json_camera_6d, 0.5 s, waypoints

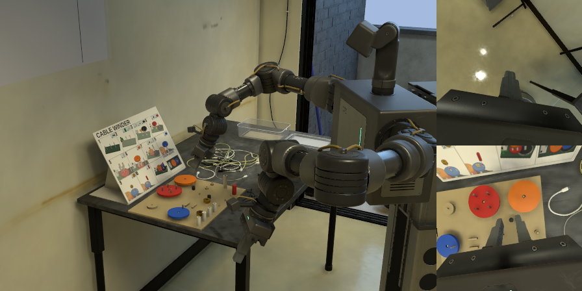R -96 90 2163, -40 80 45, 37 -31 88, 26. L 50 276 1354, -42 87 26, -12 -34 93, 0. Base. Camera 925, 0 -94 -34
{"right": {"position": [-0.096, 0.090, 2.163], "rotation": [-0.840, -0.516, 0.168, 0.366, -0.310, 0.877], "gripper": 0.026}, "left": {"position": [0.050, 0.276, 1.354], "rotation": [-0.900, -0.360, -0.245, -0.120, -0.337, 0.934], "gripper": 0.000}, "base": [0.000, 0.000, 0.000]}

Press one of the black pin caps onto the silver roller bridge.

{"right": {"position": [-0.097, 0.136, 2.179], "rotation": [-0.839, -0.518, 0.168, 0.366, -0.310, 0.877], "gripper": 0.026}, "left": {"position": [0.050, 0.276, 1.354], "rotation": [-0.900, -0.360, -0.246, -0.120, -0.337, 0.934], "gripper": 0.000}, "base": [0.000, 0.000, 0.001]}
